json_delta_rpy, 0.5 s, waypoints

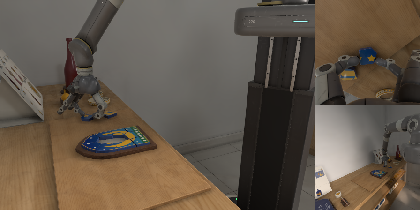R 374 -593 20, 1 -2 -100, 32 -95 2, 42, tips 0 -34 158, 30 122 159, 0 32 161, -30 123 159. Camera 904 282 387, -70 -64 -31, -68 74 -1

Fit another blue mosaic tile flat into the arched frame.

{"arm": {"position": {"x": 0.1, "y": -0.1, "z": 0.1}, "grip": 0.13, "thumb": {"thumb_x": 0.0, "thumb_y": 5.3, "thumb_z": -1.6}, "index": {"index_x": 0.0, "index_y": -2.4, "index_z": 1.8}, "middle": {"middle_x": 0.0, "middle_y": -9.0, "middle_z": -2.6}, "ring": {"ring_x": 0.0, "ring_y": -2.8, "ring_z": 2.2}}}
